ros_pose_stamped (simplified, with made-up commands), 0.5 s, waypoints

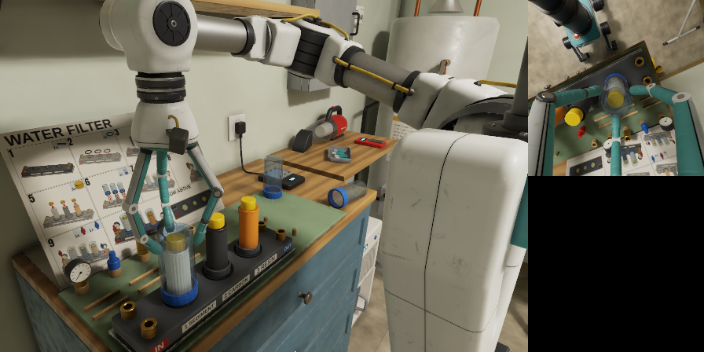R 362 151 156, 0 0 -100, 75 66 0, 52, tips 0 -32 200, 28 16 199, -28 17 200. Base. Camera -37 363 433, 66 -65 -38, -70 -71 2
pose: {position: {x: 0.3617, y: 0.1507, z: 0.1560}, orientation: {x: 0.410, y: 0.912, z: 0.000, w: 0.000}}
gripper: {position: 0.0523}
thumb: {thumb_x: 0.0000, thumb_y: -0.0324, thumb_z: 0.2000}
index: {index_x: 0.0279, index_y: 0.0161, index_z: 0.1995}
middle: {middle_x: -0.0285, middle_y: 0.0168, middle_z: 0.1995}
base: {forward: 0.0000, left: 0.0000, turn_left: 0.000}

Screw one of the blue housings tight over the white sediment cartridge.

pose: {position: {x: 0.3613, y: 0.1507, z: 0.1547}, orientation: {x: 0.780, y: 0.626, z: 0.000, w: -0.001}}
gripper: {position: 0.0342}
thumb: {thumb_x: 0.0000, thumb_y: -0.0165, thumb_z: 0.1959}
index: {index_x: 0.0093, index_y: 0.0066, index_z: 0.1947}
middle: {middle_x: -0.0096, middle_y: 0.0042, middle_z: 0.1945}
base: {forward: 0.0000, left: -0.0001, turn_left: 0.000}
